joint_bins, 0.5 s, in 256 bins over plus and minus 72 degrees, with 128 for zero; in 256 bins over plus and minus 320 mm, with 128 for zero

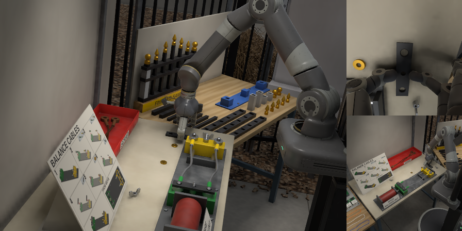R joints 38 39 10 110 -26 37 71, 501 -272 850, -1 -5 -100, -11 -99 5, 24, tips 0 -27 159, 30 111 168, 0 20 161, -30 116 165. Torso joints 776. Camera 548 1756 1751, 0 -93 -38, -99 -5 13

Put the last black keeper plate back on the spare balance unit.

129 124 129 128 129 132 125 14 128 129 128 128 126 129 128 127 127 128 125 130 128
